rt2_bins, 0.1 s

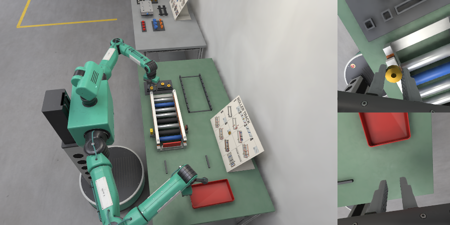R 489 -479 192, 0 0 -100, -2 -100 0, 22. L 427 326 137, 0 0 -100, 80 -60 0, 27. Base. Camera 312 -827 1350, 13 59 -80, 98 -18 3

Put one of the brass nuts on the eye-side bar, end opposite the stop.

0 128 128 128 128 128 128 203 126 125 126 128 128 128 254 128 128 128
